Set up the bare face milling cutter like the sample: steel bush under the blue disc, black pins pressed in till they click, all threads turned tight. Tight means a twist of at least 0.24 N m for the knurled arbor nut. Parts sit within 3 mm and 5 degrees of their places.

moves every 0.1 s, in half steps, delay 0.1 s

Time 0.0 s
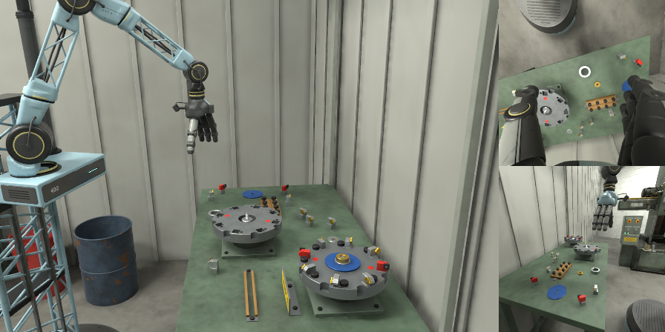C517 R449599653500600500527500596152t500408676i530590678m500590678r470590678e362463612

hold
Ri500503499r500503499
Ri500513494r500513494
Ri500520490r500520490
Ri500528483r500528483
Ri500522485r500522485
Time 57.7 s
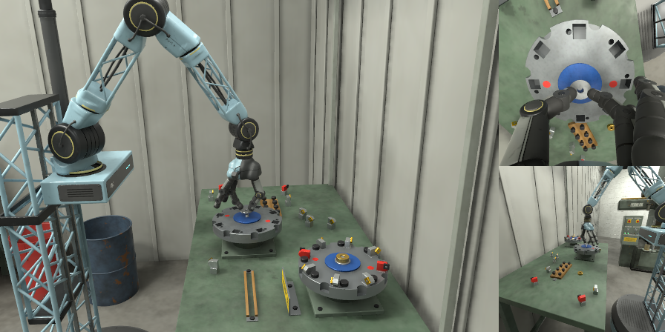C517 R494641594500600500408500539018t500478676i530599675m500520679r470599675e428479569

R502506500
R502508500
R500510500
R500512500
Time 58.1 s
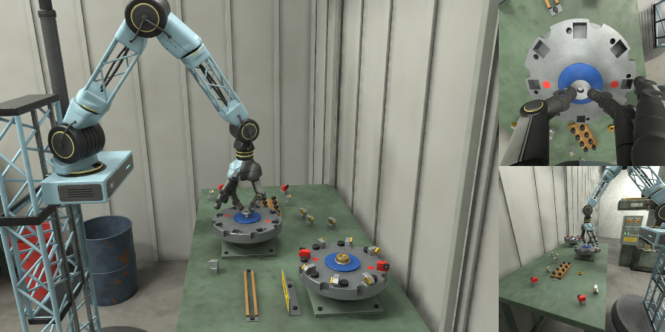C517 R494642594500600501408500539018t500478676i530599675m500520679r470599675e429480569

R500512500
R500510500
R500510500
R500510500
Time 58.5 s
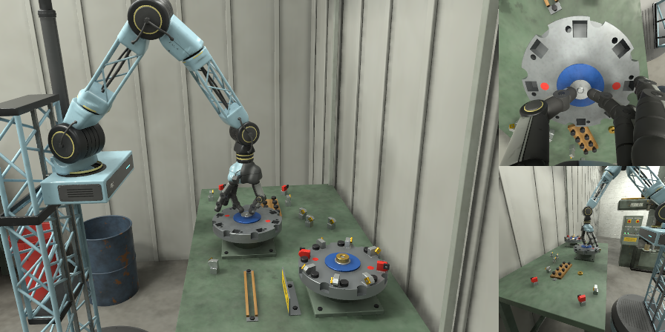C517 R494645595500600501408500539018t500479676i530599675m500520678r470599675e431481569

R500510500
R500508500
R500500500
hold
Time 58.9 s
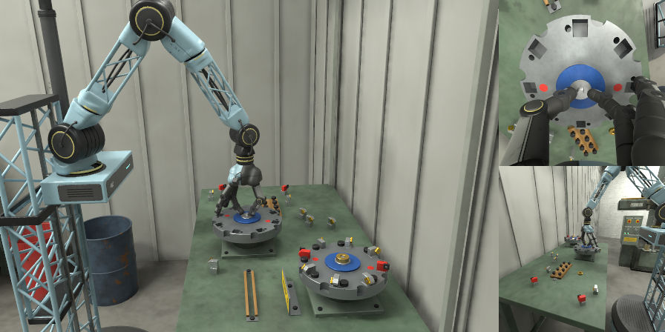C517 R494646594500600500408500539018t500479676i530599675m500520678r470599675e432482569

hold
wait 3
R498498500i500501499r500499500
Rt500512495i500505497m500482492r500504498
R500498500t500503498i500513492m500493497r500515491
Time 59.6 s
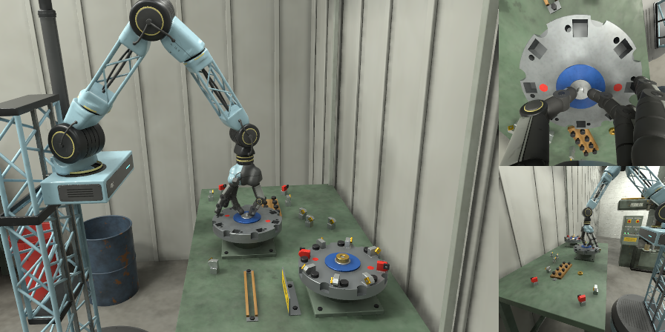C517 R494646594500600501408500539018t500479676i530599675m500520678r470599675e432482569

Rt500496499i500516490m500502499r500522486
Rt500495500i500516489m500505500r500519486
Rt500494500i500513490m500506500r500512491
R500496500t500496500i500510492m500504500r500507494
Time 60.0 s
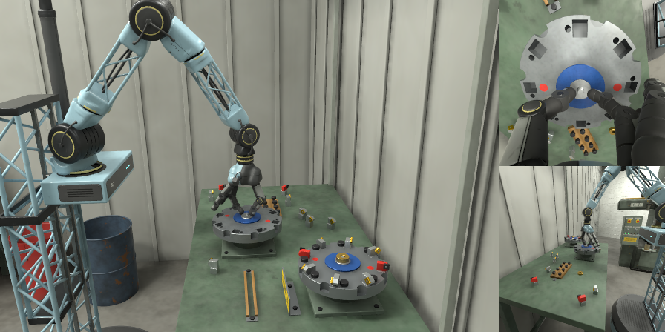C517 R494646594500600501408500539022t500476675i530615665m500521678r470618663e432482569

R500486500t500498500m500501500
R499476504
R495472522
R492476545
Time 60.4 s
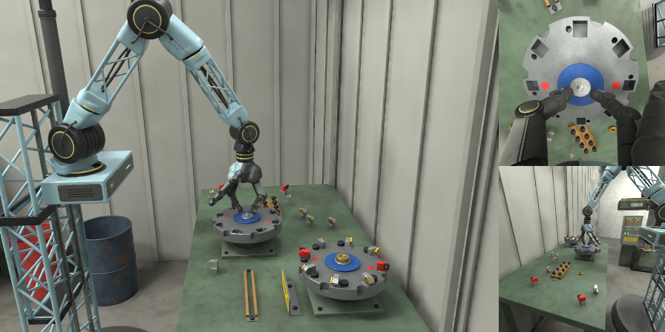C517 R494642595500600501408500539029t500473676i530623658m500525678r470624657e429480570

R489486579498498500500
R485500607t500501500m500499500
R482514621500496500500t500504500m500496500
R481522625500496500500t500503500i500501499m500495499r500499500
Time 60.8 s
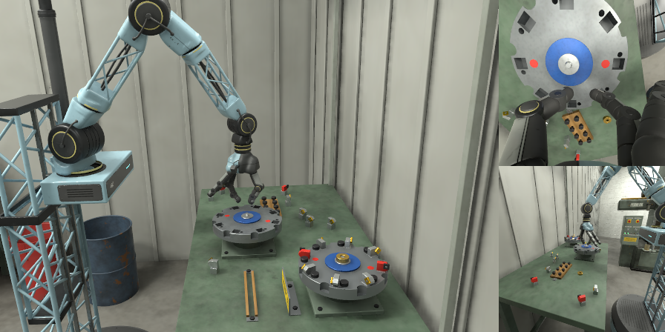C517 R491640614500600500408500538028t500473676i530623658m500524678r470625657e431479582

R481526625t500501500m500499500r500500499
R481530627500496500500t500502500m500499500r500501499
R481538625t500505499i500501499m500493498r500499501
R482540619500496500500t500501500i500502498m500500501r500501500e526532588
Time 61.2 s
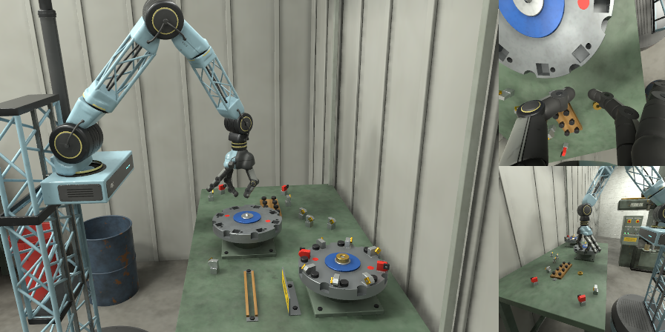C517 R487646638500600499407500536023t500475676i530622659m500521678r470624657e435482594

R483546613t500502499m500497499r500499501
R484548603502498498500t500499500i500503497m500503501r500501499
R488548575502498498500t500500501i500504496
R494542546m500502501
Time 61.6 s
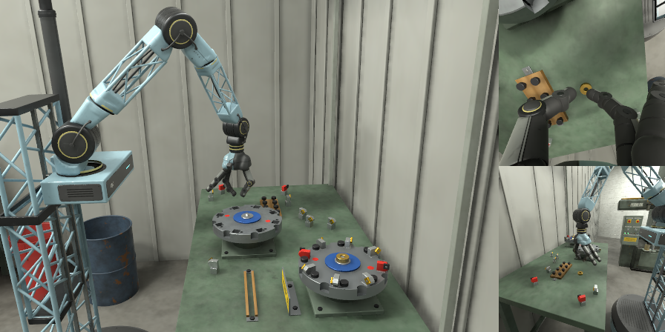C517 R483657665500600499406500534018t500478675i530622660m500519677r470624657e442493616

R497530520
R499518506
R500508498
R500502498
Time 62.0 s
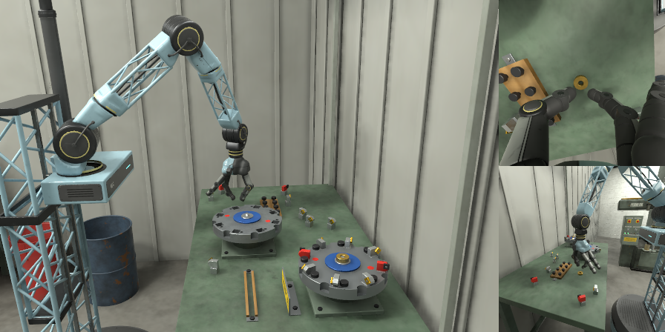C517 R483663669500600500406500534020t500478676i530622660m500521678r470625657e444496619

hold
hold
R500512502500498500500
R500524502
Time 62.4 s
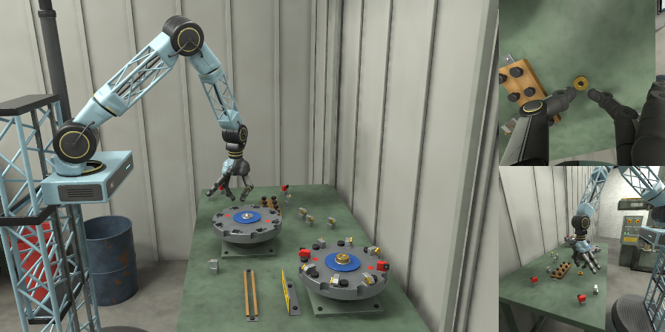C517 R483663669500600500406500534020t500478676i530622660m500521678r470625656e444496619

R500534502
R500536502
R500530500
R500522500t500502500i500503497m500498500
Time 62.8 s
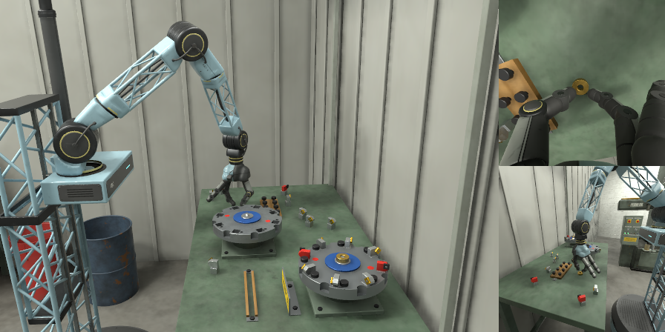C517 R483671669500600500406500533020t500478676i530622660m500521678r470625656e447500622

R498514500t500506500m500495500
R500506500m500495500
R500502500t500506500m500495500
Rt500506500m500499500
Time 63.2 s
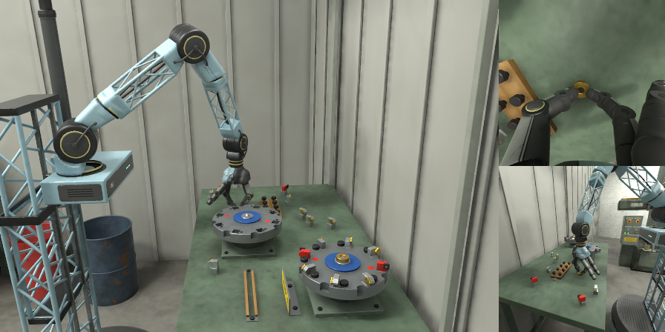C517 R483673669500600500406500533013t500481676i530621660m500517678r470625656e449502623

Rt500501500m500499500
Rt500506497i500502498m500490496r500497502
Rt500511495i500498501m500482493r500493506
Rt500515493i500495504m500476489r500493506
Ri500493505r500492506
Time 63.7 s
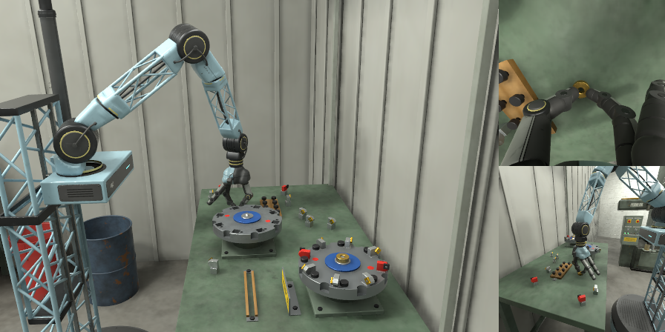C517 R482673669500600500406500533012t500483676i530619662m500518678r470622659e449502623

R500492500i500495504r500492506
R501476496i500497502r500492506
R502450484500498500500i500499500r500492505
R503432466500494500500r500492505
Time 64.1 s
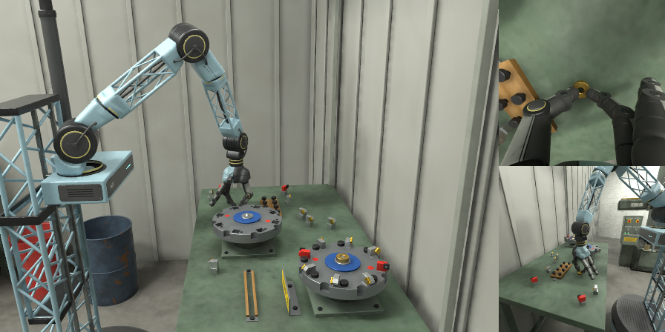C517 R483671669500600500406500533011t500483676i530609670m500517678r470613666e448501622

R506424438500492500500i500501499r500492505
R512424415500488502500r500492505
R514428399500486502500r500492504
R515436393500486502500r500493504
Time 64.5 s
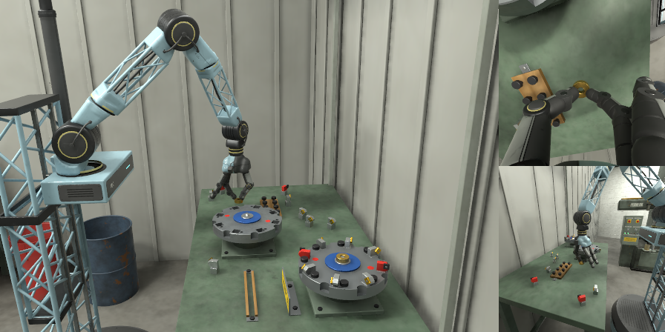C517 R484655657500600500404500527011t500483676i530603673m500517678r470603672e441490608

R517444391500484502500
R517450387500484502500r500496502e465468417
R518454385500484502500
R516458383500484502500
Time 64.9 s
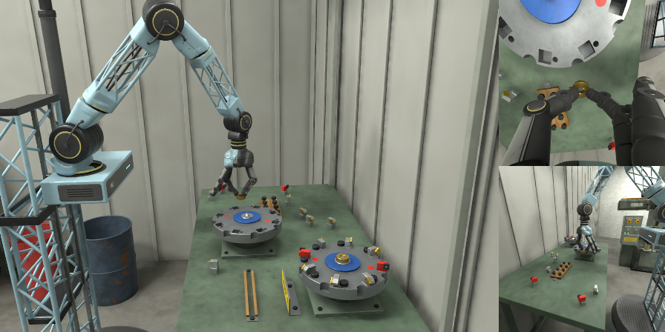C517 R488642633500600500401500515011t500483676i530603673m500517678r470596676e434481588

R516466383500484500500
R516472383500484500500
R514482395500484502500
R514494413500488502500
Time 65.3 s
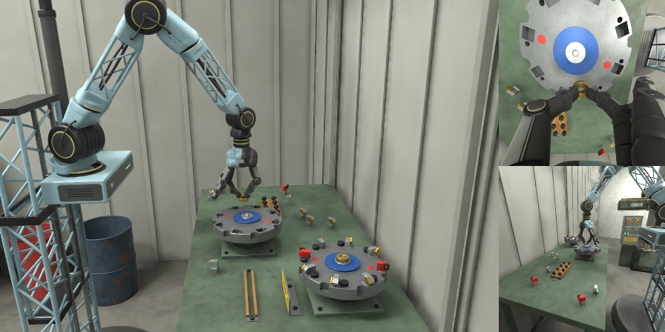C517 R492634605500600500400500501011t500483676i530603673m500517678r470594677e425477567

R510512443500492500500
R504524470
R501524490498498500500
R500518498
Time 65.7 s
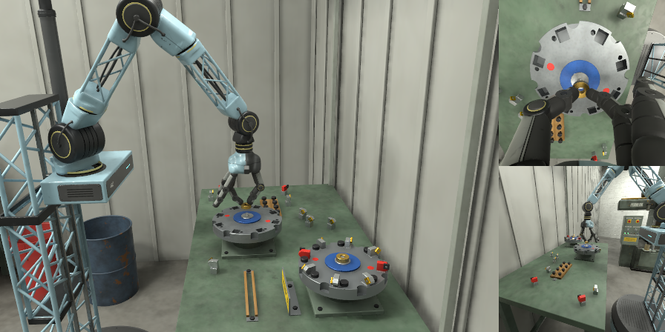C517 R494636594500600501400500496011t500483676i530603673m500517678r470594677e425479562

hold
R500502500
R500500500
hold
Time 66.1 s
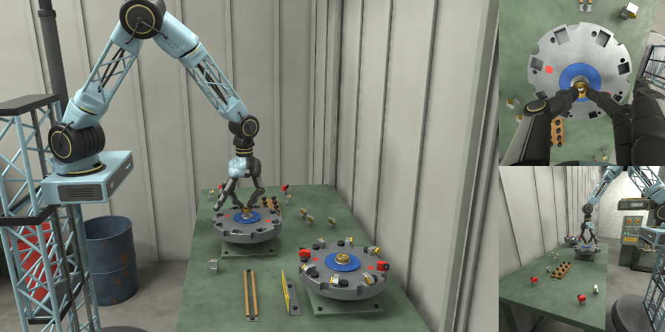C517 R494639594500600500400500495011t500483676i530603673m500517678r470594677e427480562

hold
R500502502
R502504502502500498500
R502508502
R500510500
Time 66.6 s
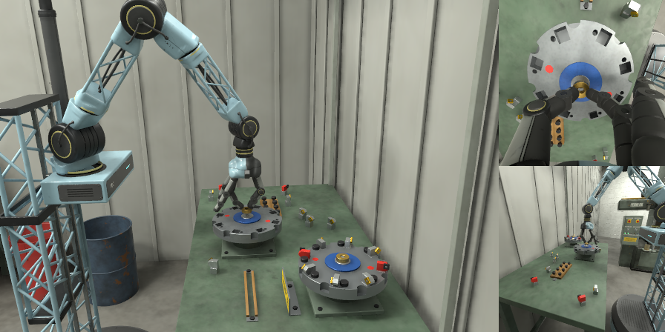C517 R494640594501600501400501495011t500483676i530603673m500517678r470594677e427480562

R500510500
R500510500
R500508500
R500498500
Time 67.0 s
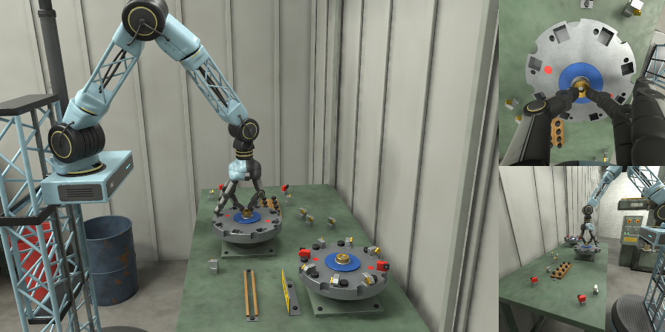C517 R494641594501600501400501495011t500483676i530603674m500517678r470594677e429481562

hold
hold
hold
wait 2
R500500500500524498500t500520491m500470485
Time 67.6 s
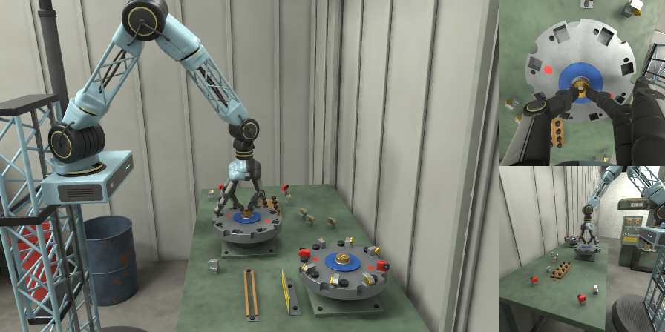C517 R494641594501600501400501495011t500483676i530603674m500517678r470594677e429481562

R500502500500550498500t500521490m500468484
R502502502498574498500
R502502502498592500500
R502500502500602498500
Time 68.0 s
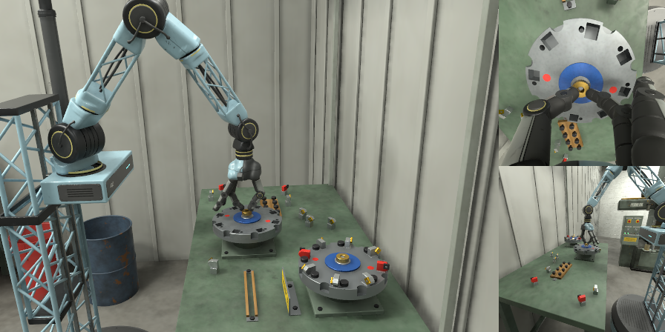C517 R494641594501600500404501528011t500483676i530603674m500517678r470594677e428480567

R502500502500604498500
R502500502498604498500
R501500504498604498500
R501500504498606498500e500494561
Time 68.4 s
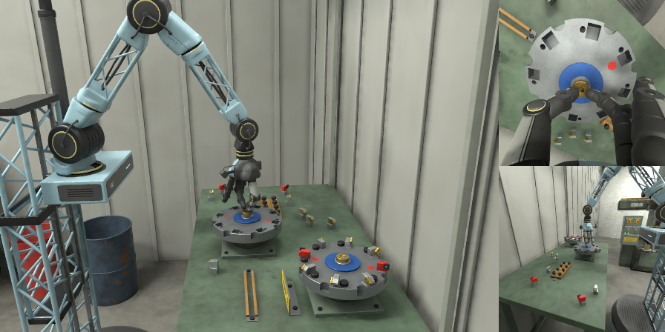C517 R495642595501600500451501587011t500482676i530603674m500517678r470594677e429478578

R502498502500606498500
R502498502500604500500
R502498502500604500500
R501498504498606500500e500500559
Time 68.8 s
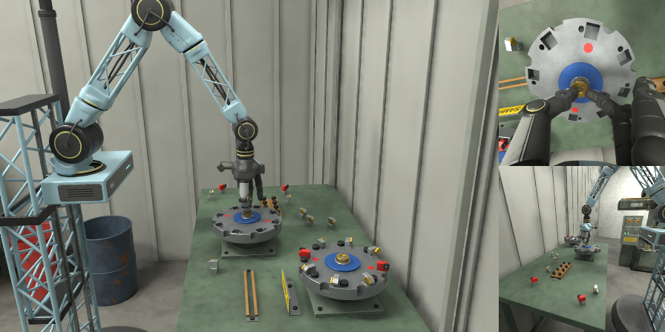C517 R495642594500600499529501596011t500482676i530603674m500516678r470594677e429477589

R499498504498608498500
R499498504500610498500
R499496504502610498500
R499496506500610500500
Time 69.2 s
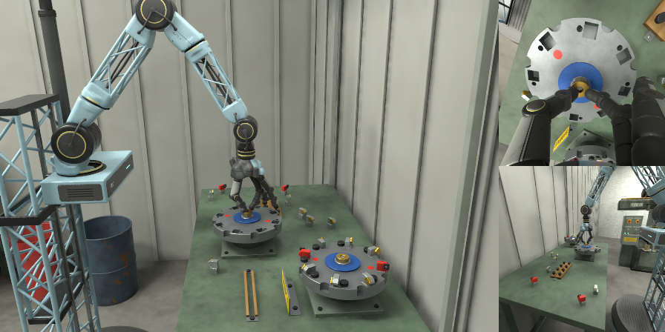C517 R496642593500600498590501545011t500481677i530603674m500516678r470594677e429477600

R499496508500610500500e498508558
R501496510500608498500
R501496510500606498500
R501496510502606500500
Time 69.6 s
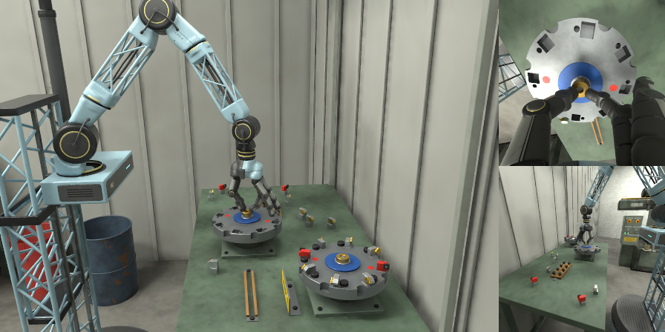C517 R495642592499600499593501464011t500482676i530603674m500516678r470594677e429479611

R503496510502606500500
R502496512502604498500
R504496513502604498500
R505496511502604498500e499516554
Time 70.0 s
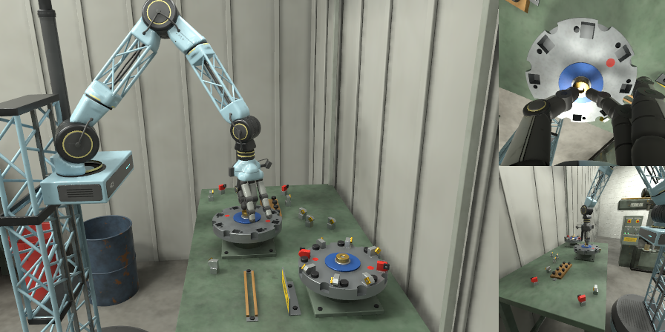C517 R494642592499600500539500408011t500483676i530603674m500518679r470594677e429481621

R505496511502602498500
R505496511502600498500
R503498510502598500500t500511494m500465482
R502498512502596500500t500503499m500466482
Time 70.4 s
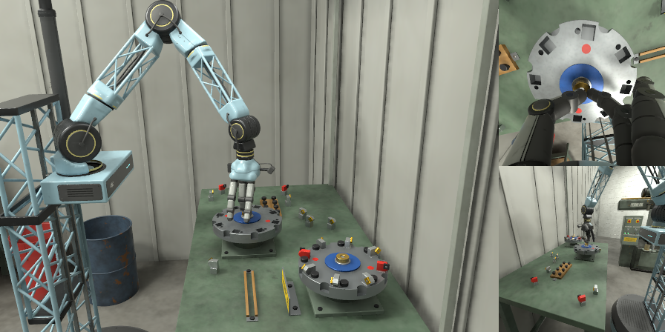C517 R494642592500600500463500407000t500499669i530603674m500518679r470594677e428485632

R504498515502576498500
R507496511502536498500
hold
hold
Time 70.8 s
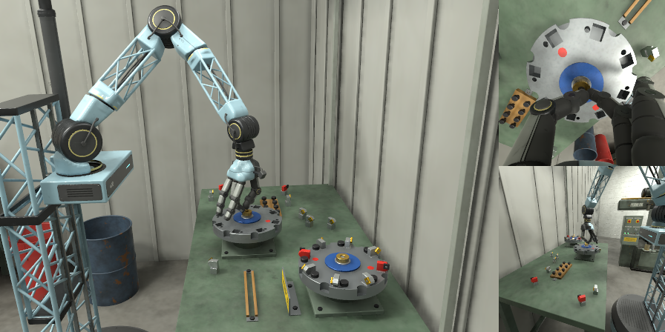C517 R494642593500600500421500439000t500501668i530603674m500518679r470594677e428489640

R500500502500500500500
hold
hold
Rt500501498m500470483
